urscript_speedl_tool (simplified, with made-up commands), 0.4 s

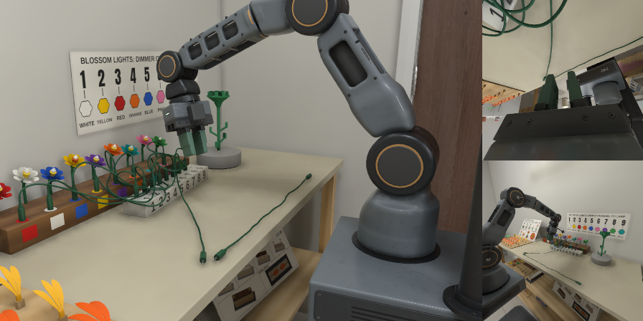R -102 216 913, 21 94 -28, 79 0 62, 20. Base. Camera 366, 0 25 97, 100 0 0

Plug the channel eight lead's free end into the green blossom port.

speedl(in_tool([-0.126, -0.110, 0.170, 0.32, -0.89, 0.49]), a=5)
rq_move(201)
set_base([0.000, 0.000, 0.000])
